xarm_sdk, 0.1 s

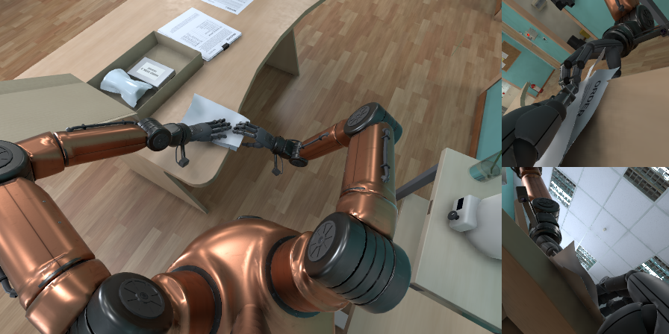R 483 -100 720, 49 81 -34, 17 29 94, 67, tips 12 0 104, 17 80 106, 4 80 105, -10 79 102. L 485 4 728, 8 -17 -98, -38 91 -19, 24, tips 46 -87 62, 23 -122 80, 5 -127 88, -15 -122 82. Camera 40 -17 1400, 43 -12 -90, -26 -97 0
right.set_servo_cartesian([482.7, -99.5, 720.4, 109.7, 0.0, 149.0])
right.set_gripper_position(708)
right.move_thumb(12.3, -0.1, 104.1)
right.move_index(17.4, 79.6, 105.5)
right.move_middle(3.6, 79.8, 105.4)
right.move_ring(-10.5, 79.3, 102.0)
left.set_servo_cartesian([484.5, 3.9, 727.7, -168.9, 0.5, -157.3])
left.set_gripper_position(257)
left.move_thumb(46.2, -87.3, 62.2)
left.move_index(22.5, -121.7, 80.2)
left.move_middle(4.8, -126.7, 88.1)
left.move_ring(-14.8, -122.3, 81.6)

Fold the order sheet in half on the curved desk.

right.set_servo_cartesian([483.1, -99.3, 719.7, 109.9, 0.0, 148.9])
right.set_gripper_position(698)
right.move_thumb(12.5, 0.5, 104.0)
right.move_index(17.9, 79.2, 105.4)
right.move_middle(3.5, 78.4, 105.4)
right.move_ring(-10.4, 78.6, 101.9)
left.set_servo_cartesian([490.2, 13.6, 737.5, -170.2, 0.5, -160.6])
left.set_gripper_position(217)
left.move_thumb(46.1, -87.4, 62.2)
left.move_index(22.5, -122.0, 80.2)
left.move_middle(6.4, -119.5, 94.3)
left.move_ring(-14.8, -123.4, 80.7)
